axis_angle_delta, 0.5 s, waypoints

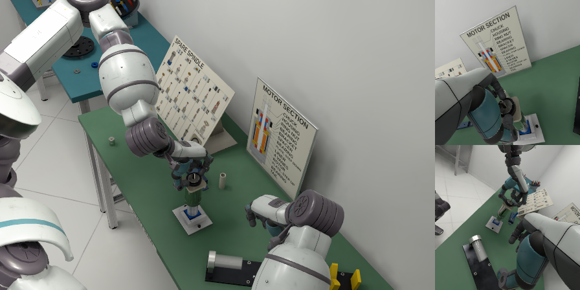R 639 -286 218, 0 1 -100, 4 100 1, 41, tips 22 15 146, 22 100 148, 9 54 93. L 590 -19 189, 4 -12 -99, -98 -22 -1, 23, tips 24 -28 133, 25 -88 135, 9 -54 83. Base. Camera 162 -708 1143, 42 57 -70, 84 -54 7

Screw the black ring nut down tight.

right position: 0.0 -0.1 0.0; rotation: -0.74 0.65 0.19 0.1; thumb: 0.0 0.0 0.0; index: 0.0 0.0 0.0; middle: 0.0 0.0 0.0
left position: 0.1 0.0 0.0; rotation: -0.02 0.00 -1.00 47.5; gripper: 0.8; thumb: 0.1 -0.7 -0.2; index: 0.1 0.8 -0.2; middle: 0.0 -0.2 -0.4
base: 0.0 0.0 0.0
